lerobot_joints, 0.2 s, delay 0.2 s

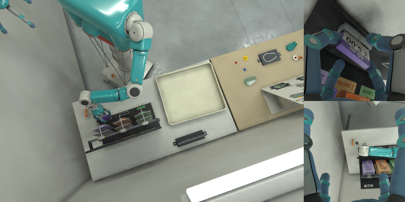R joints 145 40 -85 64 141 -115 -25, 333 -69 620, 0 0 -100, 0 100 0, 126, tips 0 -73 123, 72 0 123, 0 72 123, -72 0 123. L joints 49 29 -51 84 23 -107 98, 528 276 48, 23 51 -83, -55 -63 -55, 48, tips 0 31 123, 32 0 123, 0 -31 123, -32 0 123. Torso joints 459. Base. Camera 413 577 1201, -13 -8 -99, -53 85 0
{"right_j1.pos": 144.9, "right_j2.pos": 39.9, "right_j3.pos": -85.0, "right_j4.pos": 64.2, "right_j5.pos": 141.4, "right_j6.pos": -115.4, "right_j7.pos": -24.7, "right_grip.pos": 100, "right_thumb_x.pos": 0.0, "right_thumb_y.pos": -72.6, "right_thumb_z.pos": 123.2, "right_index_x.pos": 72.4, "right_index_y.pos": 0.0, "right_index_z.pos": 123.3, "right_middle_x.pos": 0.0, "right_middle_y.pos": 72.4, "right_middle_z.pos": 123.3, "right_ring_x.pos": -72.4, "right_ring_y.pos": 0.0, "right_ring_z.pos": 123.3, "left_j1.pos": 48.6, "left_j2.pos": 29.4, "left_j3.pos": -51.1, "left_j4.pos": 83.6, "left_j5.pos": 23.0, "left_j6.pos": -107.3, "left_j7.pos": 98.1, "left_grip.pos": 38, "left_thumb_x.pos": 0.0, "left_thumb_y.pos": 30.8, "left_thumb_z.pos": 122.9, "left_index_x.pos": 32.3, "left_index_y.pos": 0.0, "left_index_z.pos": 123.3, "left_middle_x.pos": 0.0, "left_middle_y.pos": -30.5, "left_middle_z.pos": 123.2, "left_ring_x.pos": -32.2, "left_ring_y.pos": 0.0, "left_ring_z.pos": 123.1, "t1.pos": 458.9, "forward.pos": 0.0, "left.pos": 0.0, "turn_left.pos": 0.0}

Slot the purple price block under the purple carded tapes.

{"right_j1.pos": 144.8, "right_j2.pos": 39.9, "right_j3.pos": -85.0, "right_j4.pos": 64.3, "right_j5.pos": 141.4, "right_j6.pos": -115.3, "right_j7.pos": -24.7, "right_grip.pos": 100, "right_thumb_x.pos": 0.0, "right_thumb_y.pos": -72.5, "right_thumb_z.pos": 123.2, "right_index_x.pos": 72.3, "right_index_y.pos": 0.0, "right_index_z.pos": 123.3, "right_middle_x.pos": 0.0, "right_middle_y.pos": 72.3, "right_middle_z.pos": 123.3, "right_ring_x.pos": -72.3, "right_ring_y.pos": 0.0, "right_ring_z.pos": 123.3, "left_j1.pos": 46.7, "left_j2.pos": 33.0, "left_j3.pos": -43.0, "left_j4.pos": 82.8, "left_j5.pos": 34.9, "left_j6.pos": -100.4, "left_j7.pos": 91.5, "left_grip.pos": 38, "left_thumb_x.pos": 0.0, "left_thumb_y.pos": 30.9, "left_thumb_z.pos": 122.9, "left_index_x.pos": 17.1, "left_index_y.pos": 0.0, "left_index_z.pos": 118.3, "left_middle_x.pos": 0.0, "left_middle_y.pos": -30.9, "left_middle_z.pos": 123.3, "left_ring_x.pos": -17.3, "left_ring_y.pos": 0.0, "left_ring_z.pos": 119.1, "t1.pos": 459.3, "forward.pos": 0.1, "left.pos": 0.0, "turn_left.pos": 0.0}
